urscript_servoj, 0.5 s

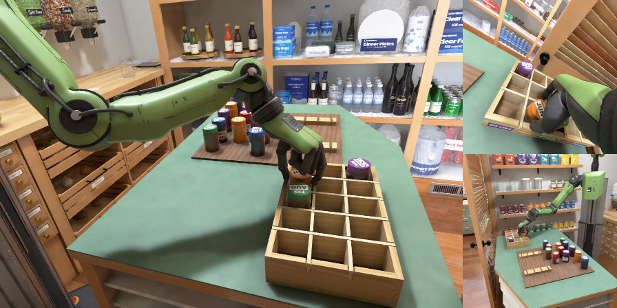R joints 21 32 78 -77 54, 545 -482 974, 0 -1 -100, 51 -86 1, 27, tips 15 18 124, 15 75 125, 7 45 63, -10 43 55. Torso joints 858. Base. Camera 204 -860 1293, 40 79 -46, 87 -48 -8
servoj([0.3604, 0.5591, 1.3583, -1.3509, 0.9344])
rq_move(183)
set_thumb([0.015, 0.018, 0.124])
set_index([0.015, 0.075, 0.125])
set_middle([0.007, 0.045, 0.063])
set_ring([-0.010, 0.043, 0.055])
set_torso([0.858])
set_base([0.000, 0.000, 0.0000])

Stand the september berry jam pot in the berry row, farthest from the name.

servoj([0.3844, 0.5717, 1.4238, -1.4523, 0.9458])
rq_move(161)
set_thumb([0.015, 0.012, 0.124])
set_index([0.015, 0.081, 0.125])
set_middle([0.007, 0.043, 0.073])
set_ring([-0.010, 0.041, 0.065])
set_base([0.000, 0.000, -0.0002])
